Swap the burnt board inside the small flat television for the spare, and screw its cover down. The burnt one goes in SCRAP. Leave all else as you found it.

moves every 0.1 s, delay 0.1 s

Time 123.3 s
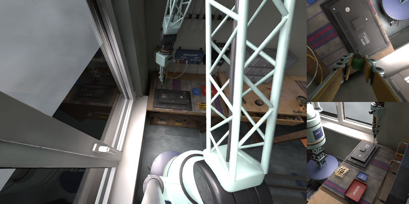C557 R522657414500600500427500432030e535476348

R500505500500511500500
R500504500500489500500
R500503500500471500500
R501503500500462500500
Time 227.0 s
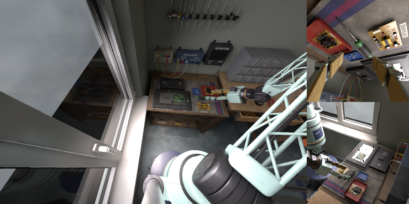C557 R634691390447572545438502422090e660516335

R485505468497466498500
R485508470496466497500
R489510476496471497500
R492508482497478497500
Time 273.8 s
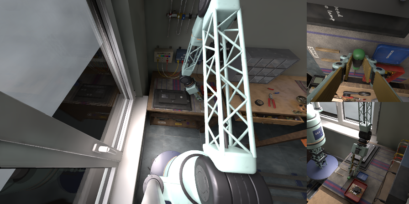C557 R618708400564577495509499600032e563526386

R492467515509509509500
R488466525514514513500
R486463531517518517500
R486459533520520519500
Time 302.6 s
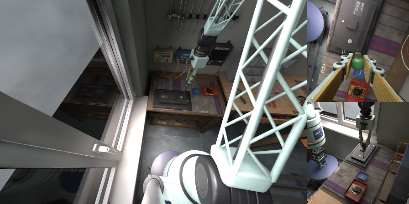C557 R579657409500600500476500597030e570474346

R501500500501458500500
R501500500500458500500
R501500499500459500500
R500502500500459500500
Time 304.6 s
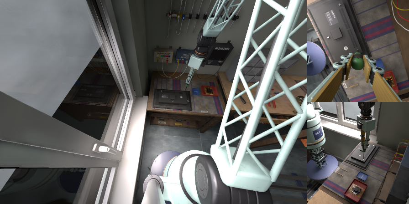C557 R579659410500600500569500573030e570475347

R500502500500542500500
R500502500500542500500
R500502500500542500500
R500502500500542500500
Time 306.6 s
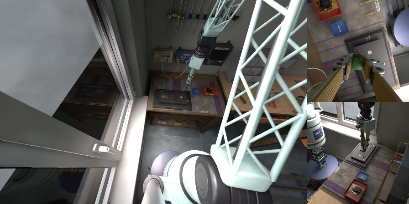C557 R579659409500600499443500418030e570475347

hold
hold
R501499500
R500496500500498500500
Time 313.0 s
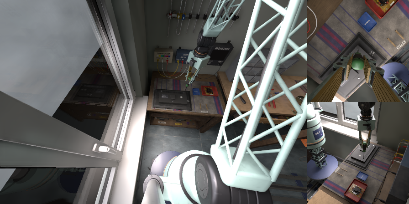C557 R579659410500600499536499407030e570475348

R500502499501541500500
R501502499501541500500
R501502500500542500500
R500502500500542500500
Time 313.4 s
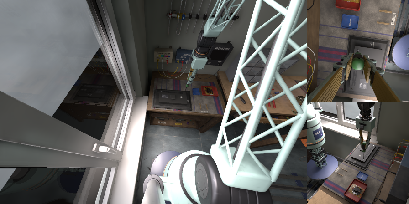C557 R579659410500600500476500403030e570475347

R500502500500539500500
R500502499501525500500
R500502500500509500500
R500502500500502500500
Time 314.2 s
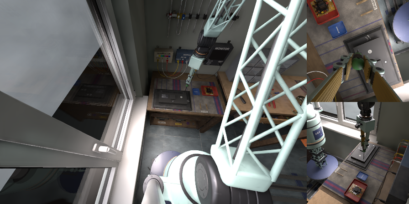C557 R579659409500600500442500419030e570475347

R500495500500486500500
R500497501500470500500
R500499501500460500500
R500500500500458500500
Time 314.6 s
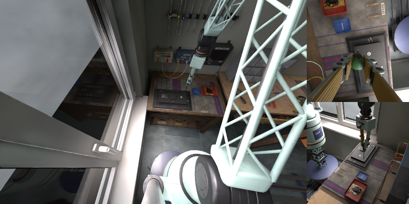C557 R579658409500600500476500403030e570474346

R500499500500459500500
R500500501500459500500
R499500501500459500500
R499500500500459500500
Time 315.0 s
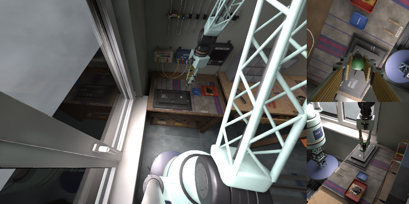C557 R579658410500600500537500407030e570474347

R500500500500458500500
R500499500500458500500
R500500500500459500500
R499500500500459500500
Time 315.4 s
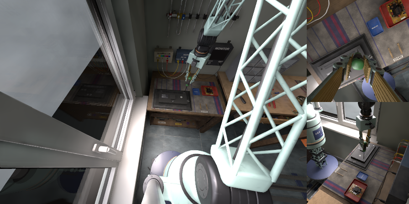C557 R579658410500600500584500447030e570474347

R499500500500459500500
R500499500500458500500
R500499500500458500500
R500500500500458500500
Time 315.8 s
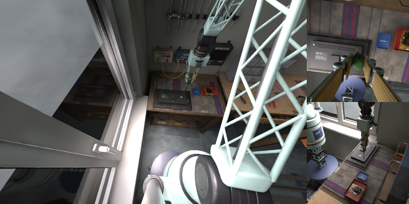C557 R579658410500600500600500506030e570474347

R499500500500459500500
R500500499500459500500
R500500499500459500500
R500500499500459500500
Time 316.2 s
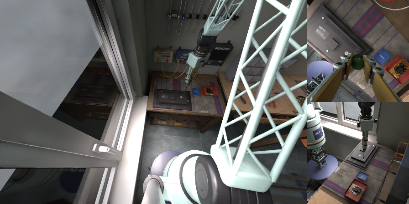C557 R579658410500600500578500563030e570474346

R500500500500458500500
R500500500500458500500
R500500499500459500500
R500499499500459500500
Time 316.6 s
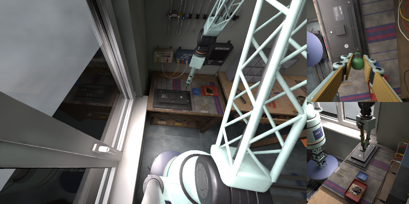C557 R579658409500600500526500597030e570474346

R500499500500458500500
R500500500500458500500
R500500500500459500500
R501500499500459500500
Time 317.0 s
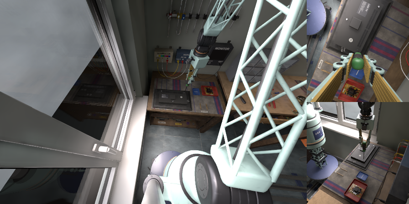C557 R579658409500600500464500593030e570474346

R501500499500459500500
R501501500500458500500
R500501500500459500500
R500502500500466500500
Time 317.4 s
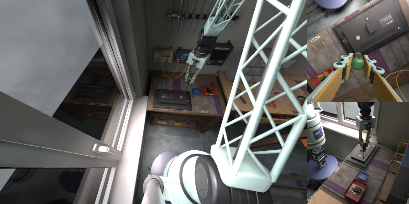C557 R579658409500600500416500555030e570474346

R500504500500485500500
R500505500500506500500
R500503500500525500500
R500502500500537500500
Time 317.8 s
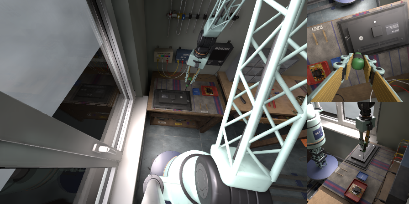C557 R579659409500600500417500556030e570475347

R500502500500542500500
R500502500500542500500
R499502500500542500500
R499502500500542500500
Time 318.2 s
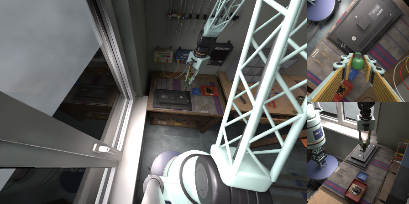C557 R579659409500600500465500594030e570475347

R500502500500542500500
R500502500500542500500
R500502500500542500500
R499502500500542500500
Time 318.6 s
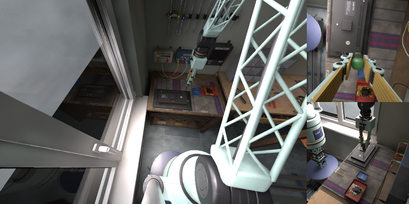C557 R579659409500600500526500597030e570474347

R500502500500542500500
R500502501500542500500
R500502501500542501500
R500502501500542501500
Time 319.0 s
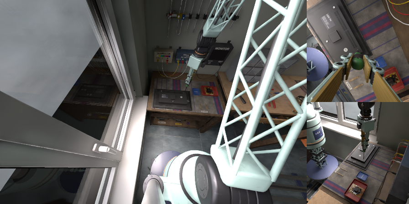C557 R579659410500600500577500564030e570475347

R500502500500542500500
R500502500500542500500
R500502500500542500500
R500502500500542501500
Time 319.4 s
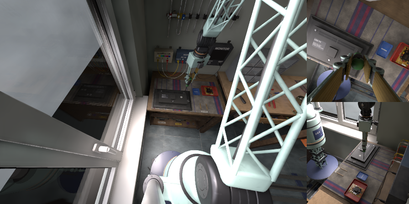C557 R579659410500600500600500507030e570475348

R500502500500542500500
R500502500500542500500
R500502500500542500500
R501502500500542501500
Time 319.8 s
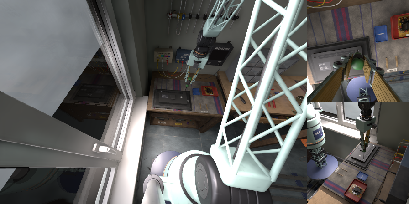C557 R579659410501600500585499448030e570475348

R500502500500542501500
R500502500500542500500
R500502499500542500500
R500502499501542500500
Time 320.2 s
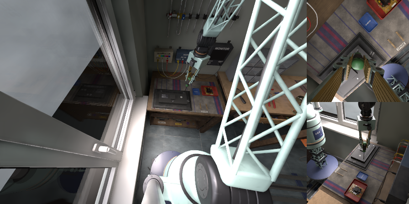C557 R579659410500600500540499408030e570475348

R501502499501542500500
R500502500500542500500
R500502501500542501500
R500502500500542500500
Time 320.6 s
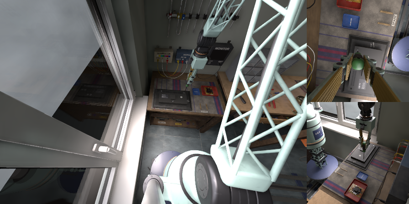C557 R579659410500600500479500402030e570475348

R500502499501541500500
R500502500500529500500
hold
R500502501500503500500
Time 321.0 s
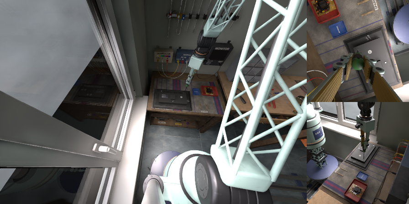C557 R579659410500600499442499418030e570475348

hold
hold
R500499500
R501496500500497500500
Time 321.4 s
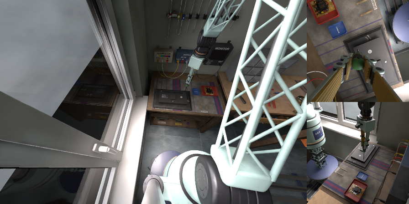C557 R579659409500600500442500419030e570475347

R500495500500483500500
R500497500500467500500
R500499501500460500500
R500499501500459500500
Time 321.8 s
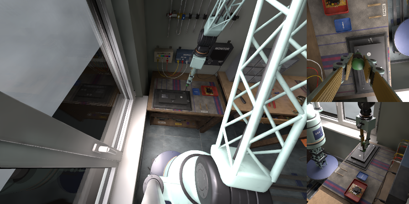C557 R579658410500600500479500402030e570474347

R500500500500459500500
R500500500500459500500
R500500500500458500500
R499500500500458500500
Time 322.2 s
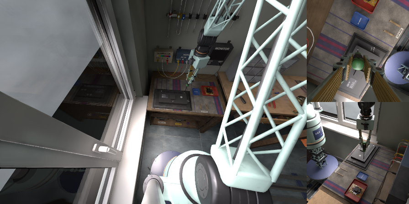C557 R579658410500600500540500408030e570474347

R499500500500459500500
R500500500500459500500
R500499500500459500500
R500500500500458500500
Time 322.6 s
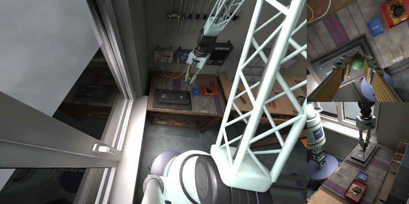C557 R579658410500600500586500449030e570474347

R499500500500458500500
R499500500500459500500
R500499500500459500500
R500499500500459500500
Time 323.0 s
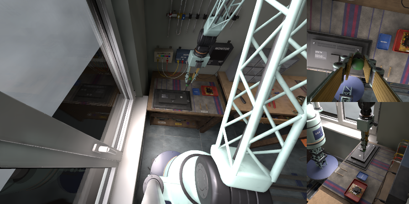C557 R579658410500600500600500509030e570474347

R500500500500459500500
R499500500500458500500
R500500499500458500500
R500500499500459500500
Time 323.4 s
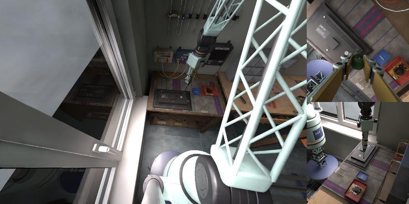C557 R579658409500600500575500566030e570474347

R500500500500459500500
R500500500500459500500
R500500499500459500500
R500499499500458500500
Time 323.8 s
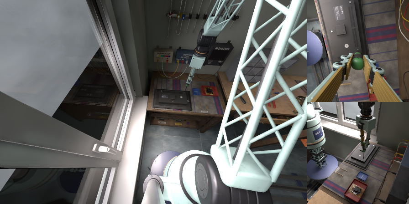C557 R579658409500600500523500597030e570474347

R500499500500458500500
R500500500500459500500
R501500500500459500500
R501500499500458500500
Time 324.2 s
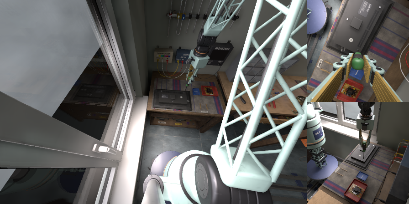C557 R579658409500600500462500592030e570474346

R501500499500458500500
R500501500500459500500
R500501500500459500500
R500501500500468500500
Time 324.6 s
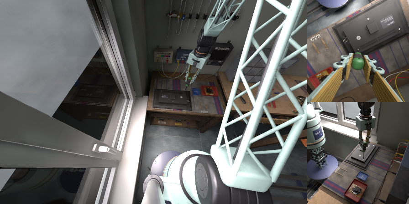C557 R579658409500600500415500552030e570474347

R500501500500485500500
R500500500500496500500
hold
hold
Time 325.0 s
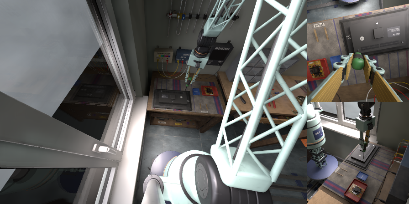C557 R579659409500600500408500540030e570474347

R500503500500503500500
R500506500500508500500
R500505500500521500500
R500503500500533500500
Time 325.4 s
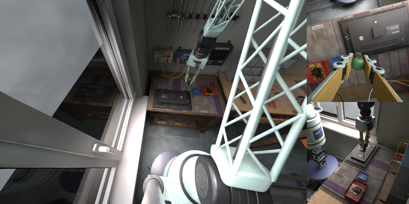C557 R579659409500600500415500553030e570475347

R500503500499539500500
R500503500500541500500
R499503500500541500500
R499503500500541500500
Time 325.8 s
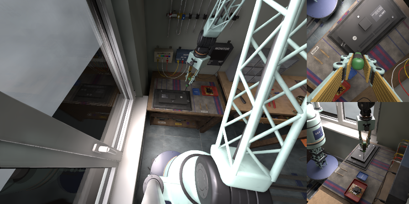C557 R579659409500600500459500591030e570475347

R500503500499541500500
R500504500500540500500
R500504499500540500500
R499504500500541500500
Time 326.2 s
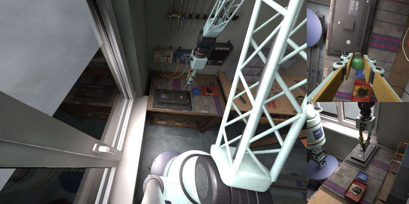C557 R579659409500600500510500599030e570475348

R500504501499541500500
R500504501500540501500
R500504500500541501500
R500504500500541500500
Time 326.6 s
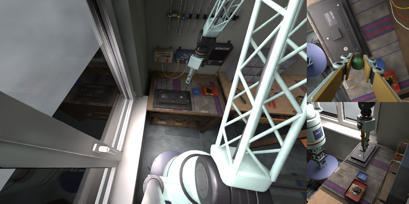C557 R579659410500600500571500571030e570475348

R500504500500541500500
R500504500500540500500
R500504500500541500500
R500504500500541500500
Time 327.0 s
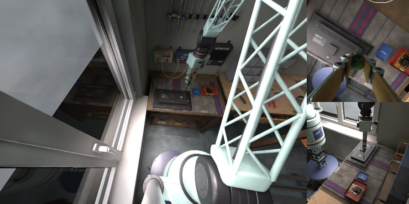C557 R579659410500600500598500518030e570475348

R500504500500541500500
R500504500500540500500
R500504500500540501500
R500504500500541500500
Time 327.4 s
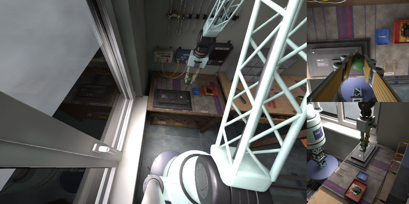C557 R579659410500600500591500459030e570475348

R500504499500541500500
R500504500500540501500
R501504499501540501500
R501504500500541500500
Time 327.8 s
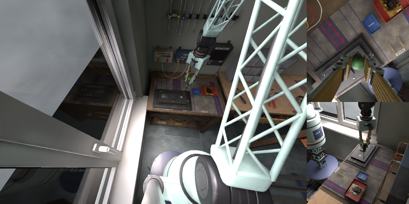C557 R579659410500600500553500415030e570475348

R500504501500542500500
R500504500500541500500
R500504499501541500500
R500504500500535500500
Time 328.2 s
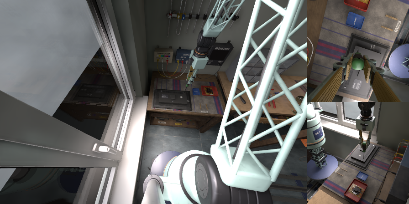C557 R579659410500600500495500400030e570475348

R500504500500525500500
R500504500501518500500
R500504499501515500500
R500504500500515500500
